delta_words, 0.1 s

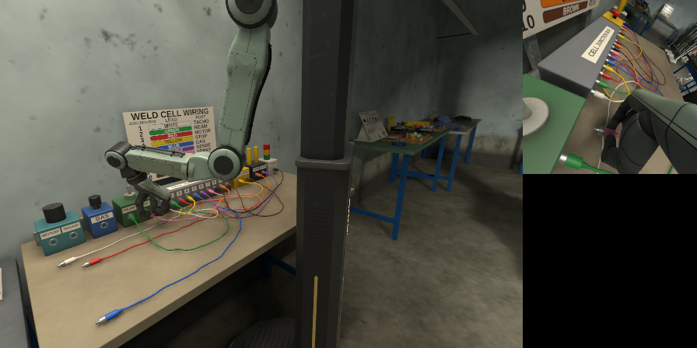R -415 418 833, -25 96 -9, 81 25 53, 1, tips 21 42 128, 24 68 130, 8 54 76, -14 51 68. Base. Camera 458, -1 30 95, 100 3 0

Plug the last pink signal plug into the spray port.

R left 11 down 9 away 9 tipnear 1 cw 2 tipright 1 close 1t502516492i504484491m500500500r500500500
